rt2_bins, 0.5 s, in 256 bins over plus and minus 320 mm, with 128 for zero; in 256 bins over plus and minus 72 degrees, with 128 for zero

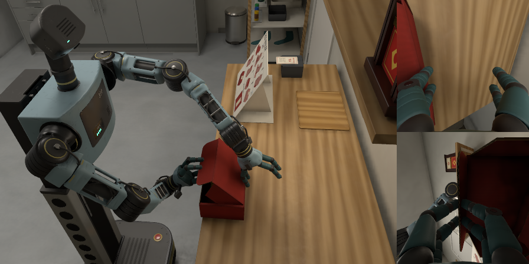R 446 -3 153, 74 -1 67, 67 -1 -74, 0, tips 18 -10 130, 19 3 129, -19 3 129, -19 -10 131. L 660 3 106, 47 -1 -88, 88 -1 47, 105, tips 19 60 131, 19 -61 131, -19 -60 131, -19 60 131. Base. Camera 605 -806 1033, -15 74 -66, 99 13 -8

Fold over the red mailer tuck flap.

0 128 127 127 128 145 128 250 128 122 131 128 136 132 128 136 132 128 116 134 129 127 128 128 128 128 0 128 128 128 128 128 128 128 128 128 128 128 128 128 128 128
